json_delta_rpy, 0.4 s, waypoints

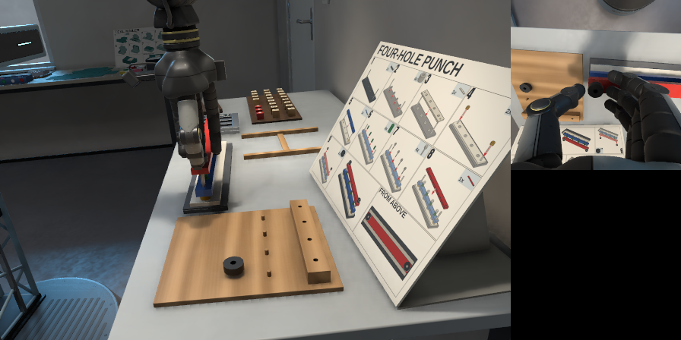R 622 -153 121, 0 0 -100, -9 100 0, 37, tips 0 -31 176, 30 28 178, 0 29 178, -30 29 178. Base. Camera 768 -801 360, -7 91 -40, 100 4 -8

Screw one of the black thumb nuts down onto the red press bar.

{"arm": {"position": {"x": -0.2, "y": -0.4, "z": -2.4}, "rotation": {"roll": 0.0, "pitch": 0.0, "yaw": 24.0}, "thumb": {"thumb_x": 0.0, "thumb_y": 0.4, "thumb_z": -0.1}, "index": {"index_x": 0.0, "index_y": -0.1, "index_z": 0.2}, "middle": {"middle_x": 0.0, "middle_y": 0.4, "middle_z": -0.2}, "ring": {"ring_x": 0.0, "ring_y": -0.5, "ring_z": 0.1}}}
